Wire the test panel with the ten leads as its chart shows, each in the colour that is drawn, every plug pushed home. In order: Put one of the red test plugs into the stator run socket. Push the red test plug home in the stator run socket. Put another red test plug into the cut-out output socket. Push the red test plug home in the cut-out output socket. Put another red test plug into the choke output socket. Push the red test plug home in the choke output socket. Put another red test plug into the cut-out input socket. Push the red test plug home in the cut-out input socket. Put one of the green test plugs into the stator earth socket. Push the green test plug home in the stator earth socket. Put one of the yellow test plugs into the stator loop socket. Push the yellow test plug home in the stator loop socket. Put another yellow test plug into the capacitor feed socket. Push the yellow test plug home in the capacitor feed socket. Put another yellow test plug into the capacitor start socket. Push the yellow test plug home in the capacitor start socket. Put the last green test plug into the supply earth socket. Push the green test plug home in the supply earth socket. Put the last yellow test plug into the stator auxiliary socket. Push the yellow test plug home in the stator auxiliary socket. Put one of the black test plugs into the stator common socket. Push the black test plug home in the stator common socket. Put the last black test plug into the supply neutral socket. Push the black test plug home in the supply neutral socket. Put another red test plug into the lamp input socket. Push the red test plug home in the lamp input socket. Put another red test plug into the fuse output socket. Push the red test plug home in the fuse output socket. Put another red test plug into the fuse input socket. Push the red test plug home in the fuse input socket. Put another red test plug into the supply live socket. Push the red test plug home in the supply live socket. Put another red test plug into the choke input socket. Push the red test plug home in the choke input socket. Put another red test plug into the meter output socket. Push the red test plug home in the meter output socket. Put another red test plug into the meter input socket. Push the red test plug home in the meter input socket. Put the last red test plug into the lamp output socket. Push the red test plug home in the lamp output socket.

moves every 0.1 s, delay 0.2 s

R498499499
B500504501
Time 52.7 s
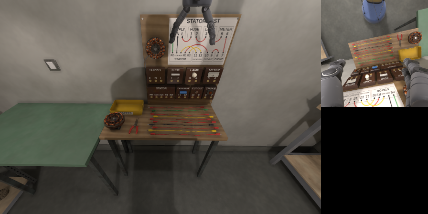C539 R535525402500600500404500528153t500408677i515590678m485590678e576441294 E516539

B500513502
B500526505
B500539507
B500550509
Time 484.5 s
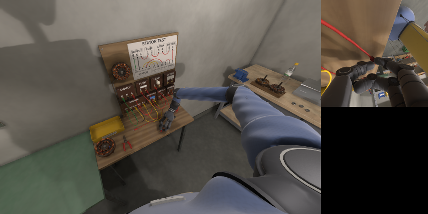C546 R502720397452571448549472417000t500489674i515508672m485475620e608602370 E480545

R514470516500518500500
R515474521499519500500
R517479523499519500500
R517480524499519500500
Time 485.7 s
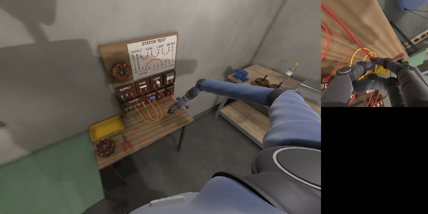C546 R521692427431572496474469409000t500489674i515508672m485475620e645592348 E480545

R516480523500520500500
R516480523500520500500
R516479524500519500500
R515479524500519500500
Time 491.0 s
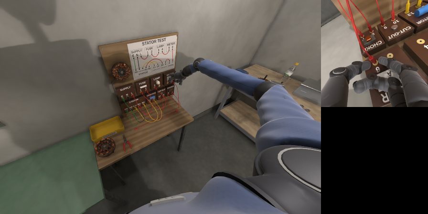C546 R531661495466573559407466488000t500477673i515521677m485475620e631591360 E480545

Rt500503497i500495500
Rt500504498
hold
hold
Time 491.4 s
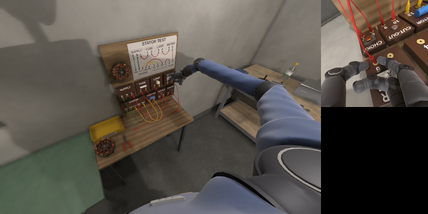C546 R532661495466573559407466488000t500475670i515516678m485475620e631591360 E480545

Ri500499500
hold
hold
hold
R499497498
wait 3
R501498495501500501500
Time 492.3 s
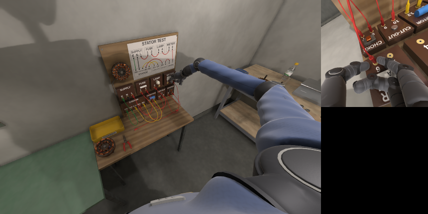C546 R532661494466573559407466488000t500476669i515515678m485475620e632591360 E480545

R503499491501501501500
R506502488502501501500
R505504489502501502500
R503507491
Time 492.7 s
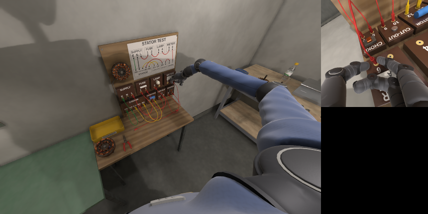C546 R533661492465572560407465489000t500476669i515515678m485475620e634591358 E480545

R500506496501501501500
hold
hold
hold
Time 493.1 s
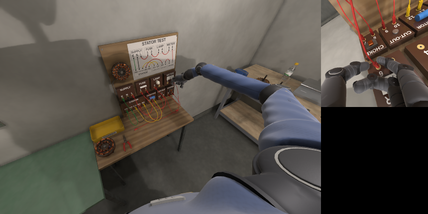C546 R534664490465571561408464489000t500476669i515515678m485475620e636593355 E480545

R500498498
R500498498
hold
hold
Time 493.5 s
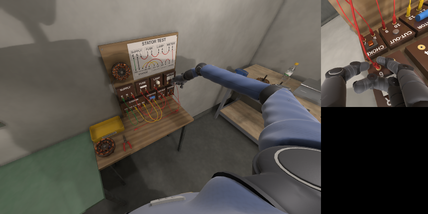C546 R534664490465571561408464489000t500476669i515515678m485475620e637593355 E480545

R499497499
hold
R499496498
hold
hold
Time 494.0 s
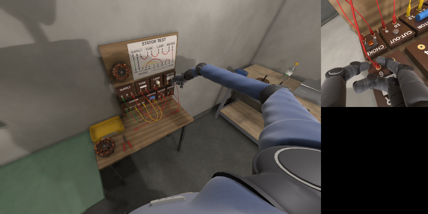C546 R534664490465571561408464489000t500476669i515515678m485475620e637593355 E480545

hold
Rt500513498i500486493
Rt500513498
Rt500511499i500488493
Ri500493496
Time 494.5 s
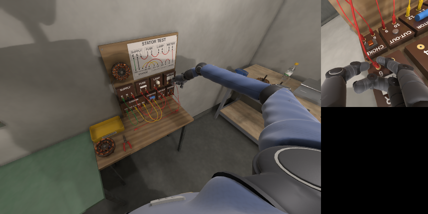C546 R534664490465571561408464489000t500478669i515512677m485475620e637593355 E480545

Rt500508497i500490494
Rt500510494i500486491
Ri500483489
hold
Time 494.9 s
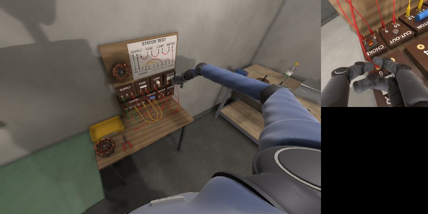C546 R534664490465571561408464489000t500487669i515505673m485475620e637593355 E480545

Rt500510494
Ri500483490
hold
hold
R498498501
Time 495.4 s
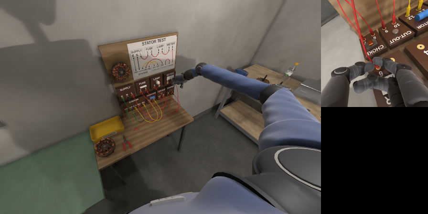C546 R534664490465571561408464489000t500488667i515504672m485475620e637593355 E480545

R496498504501500499500
R495498505
R494497507
R494497507t500503500i500493498
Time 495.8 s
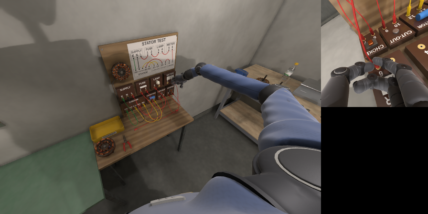C546 R533664491465571562407464489000t500488667i515504671m485475620e635593356 E480545

R493497507t500506499i500490498
R493498507t500510497i500488497
R494499507t500514494i500487495
R496499506t500517491i500486493
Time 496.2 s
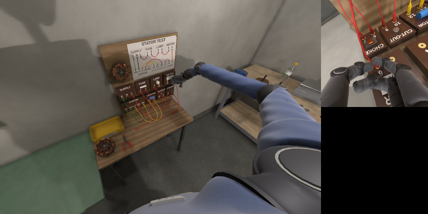C546 R532664493466571561407465489000t500486668i515502672m485475620e633593358 E480545

R496500506t500519491i500484492
R495499506
R495497506
R496497504t500504500i500495497
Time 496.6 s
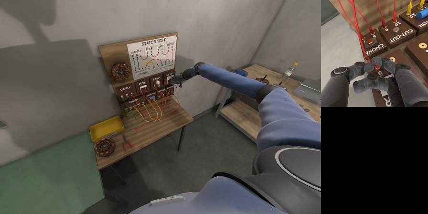C546 R532664493466571561407465489000t500488667i515503672m485475620e633594359 E480545

R497497502t500506498i500493495
R497498501t500509495i500491493
R497498500t500511494i500488492
Rt500512493i500484491
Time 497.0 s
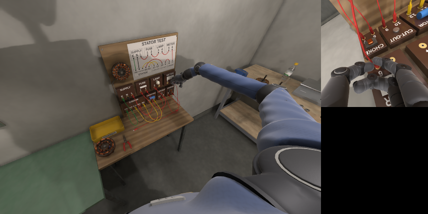C546 R533664493466571562407465489000t500488667i515504672m485475620e634593358 E480545

R497497500t500513493i500485492
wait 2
Rt500484502i500507505
Rt500485502i500505505
R498497500500500500500t500487500
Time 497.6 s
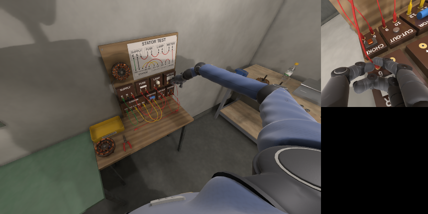C546 R533664492466571562407464489000t500489666i515504671m485475620e635593357 E480545

R499498500t500485501i500504504
Rt500491502i500504504
Rt500495502
Ri500499500
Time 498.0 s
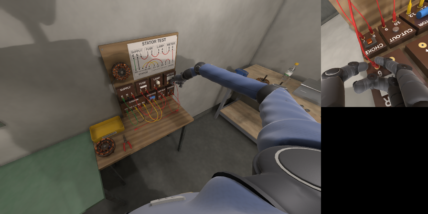C546 R533664493466571562407464489001t500470668i515510677m485475620e635593357 E480545

Rt500501501i500497498
Ri500497497
Ri500495496
Ri500495495
Ri500493495
R500496497i500493496
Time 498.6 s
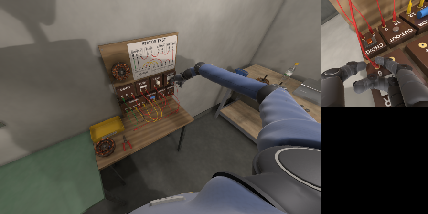C546 R532664493466571562407464489002t500468670i515509676m485475620e634593357 E480545

R502489493i500494498
R503481487i500497501
R498476481i500501504e510489496
R491474475i500504504
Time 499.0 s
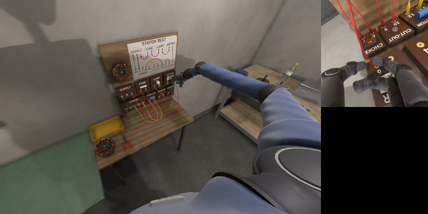C546 R533662491466571562407464489000t500468670i515503672m485475620e636593356 E480545

R490476467t500501500i500504502
R497482460501499499500
R511490454501498499500
R522496451501498498500i500501500
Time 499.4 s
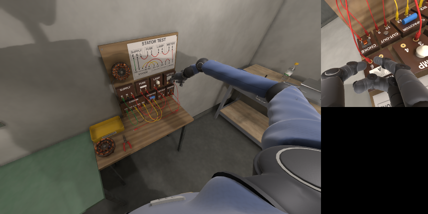C546 R531652480466570562407465489000t500468670i515507676m485475620e641588353 E480545

R528499450501497498500
R526502450502496498500e536481464
R520510450504495497500e533483464
R513519450506493496500e528487466
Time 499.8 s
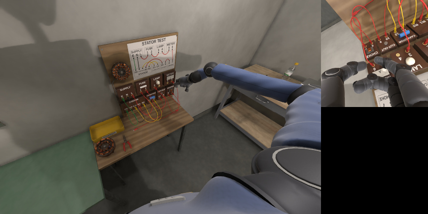C546 R540651460466570563407468485001t500468670i515508677m485475620e654583342 E480545

R503530455508491494500e520495473
R494537461510489493500
R487543469510489493500
R484546476510490493500
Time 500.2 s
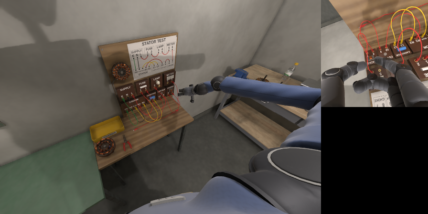C546 R543663439464566566407479470001t500468670i515508677m485475620e666579327 E480545

R481546483509491495500
R480545488508493496500
R480543494506495497500
R478542498505496498500e482533509
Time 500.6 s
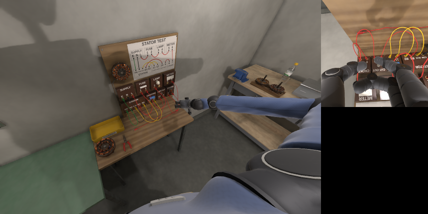C546 R536682432461560569410491457001t500468670i515508677m485475620e664589327 E480545

R478540501504497499500e480531511
R479541502504497499500
R479540503504497499500
R479539504503498498500
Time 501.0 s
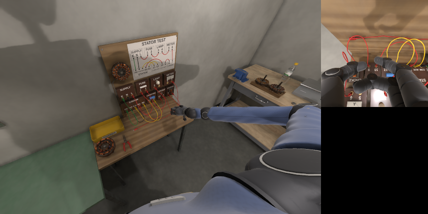C546 R528698432459558570412495452001t500468670i515508677m485475620e658599330 E480545

R479534509503498498500
R480528515
R483519519
R486513519
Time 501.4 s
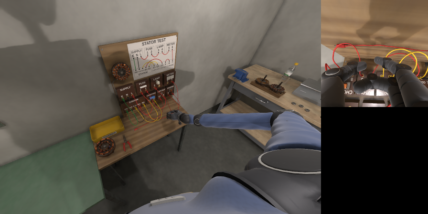C546 R520714436457556571414500448001t500469670i515508677m485475620e648613334 E480545

R490507514
R493504509
hold
R499499501
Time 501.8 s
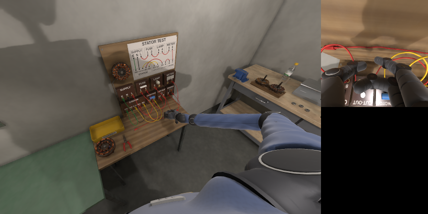C546 R515720443457556571414500448001t500468670i515508677m485475620e641620337 E480545

Re499497503
hold
hold
hold
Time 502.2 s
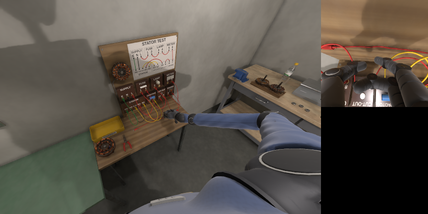C546 R514720444457556571414500448001t500469670i515508677m485475620e639620338 E480545

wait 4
Rt500494500i500491494
hold
Ri500492494
Rt500499500
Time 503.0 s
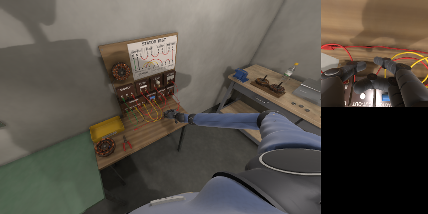C546 R514720444457556571414500449001t500466670i515504674m485475620e639620338 E480545

Ri500498498
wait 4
R495504504
R491510509
R489513509
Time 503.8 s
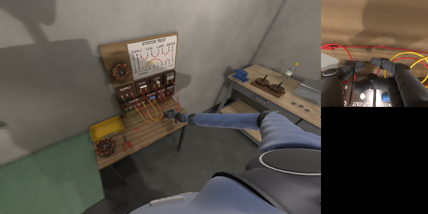C546 R514720444457556571414500449001t500463670i515498669m485475620e638621339 E480545

R492513506501500500500
R498510498
R504505489
R510501483
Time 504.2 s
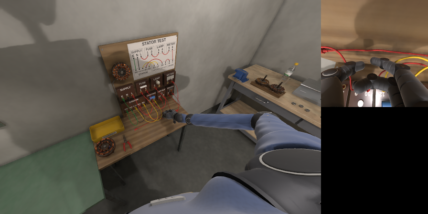C546 R511726448457555571414500448001t500463670i515498669m485475620e634625340 E480545

R511500480
R512499479
R512499479
R512499479500502500500
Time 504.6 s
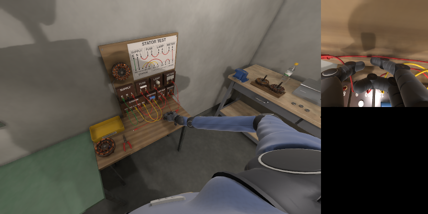C546 R515728441457555572414500449001t500463670i515498669m485475620e639624336 E480545

R512499479500504500500e510496492
R513499479500506500500
R513499478500506500500
R513499478500507500500
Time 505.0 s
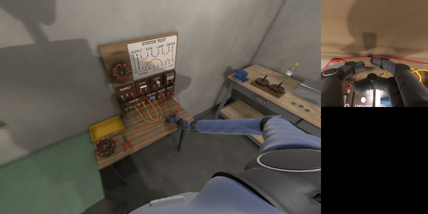C546 R520728433460555573412500452001t500463670i515498669m485475620e643622332 E480545

R514499478501508500500
R514499478501508500500
R514499478500508500500
R513499479500508500500
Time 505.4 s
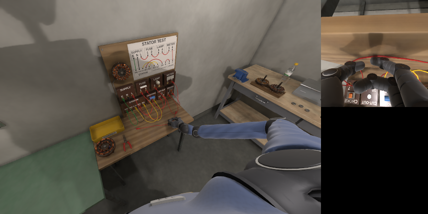C546 R525728425466556576408500460001t500463670i515498669m485475620e646623329 E480545

R512498481501508500500
R505491492501508500500
R499484504500508500500e497500505
R497483510498509502500
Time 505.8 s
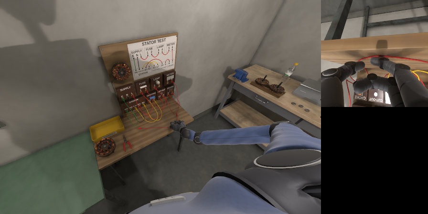C546 R532727417475556579404500470001t500463670i515498669m485475620e649624324 E480545

R500486510495511505500
R502488509494513507500
R503488509493514507500
R503490507493513506500
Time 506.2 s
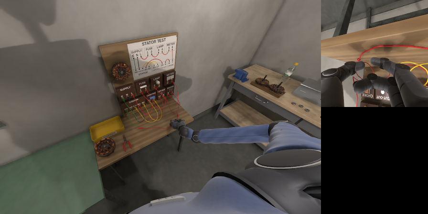C546 R532722420484558580401495483001t500463670i515498669m485475620e648624326 E480545

R503490507494511505500
R502493505496509505500
R501494504497507504500
R501496502497504502500
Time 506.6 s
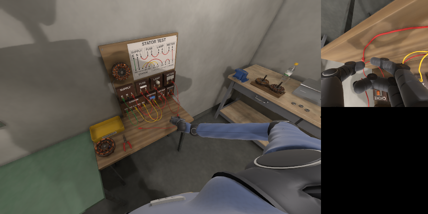C546 R534718424493564577401485503001t500463670i515498669m485475620e647624326 E480545

R501497500498502501500
R500498499
hold
hold
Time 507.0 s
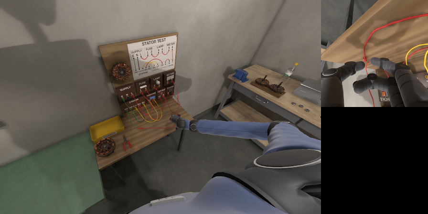C546 R535717425495566575402481510001t500463670i515498669m485475620e647625326 E480545

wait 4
R499499498
hold
hold
R500499499
hold
R500499500500501500500
R501499504500503501500
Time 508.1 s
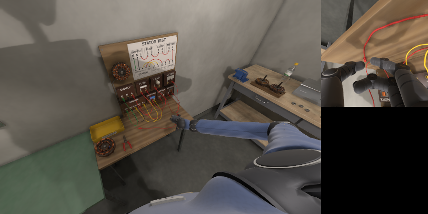C546 R535717425495566575402481510001t500463670i515498669m485475620e647625326 E480545

R503499509500506502500
R505500516499510503500
R507500521499514503500
R508501525499516504500
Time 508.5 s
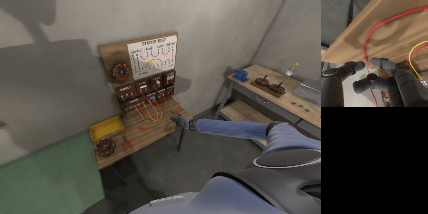C546 R536718429500567574404479519001t500463670i515498669m485475620e645628326 E480545

R508501526499516504500e482519502
R508501522499514504500
R507500518499512503500
R506499513499509502500
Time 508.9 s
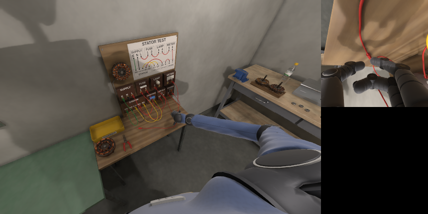C546 R540719440512569572412473539001t500463670i515498669m485475620e638635327 E480545

R503498510500507502500
R502498507500505501500
R500499504
R500498501500501500500
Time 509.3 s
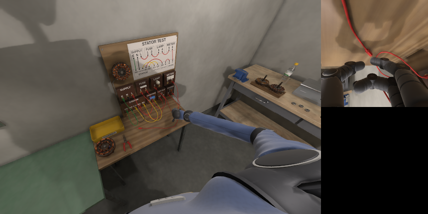C546 R543720445517570570418471549001t500463670i515498669m485475620e633640326 E480545

R500498499
hold
hold
hold
R499505499
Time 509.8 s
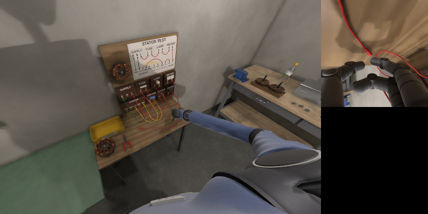C546 R543720445518570569418471550001t500463670i515498669m485475620e633641326 E480545

R499511499
R499514498
R499512498
R499510498
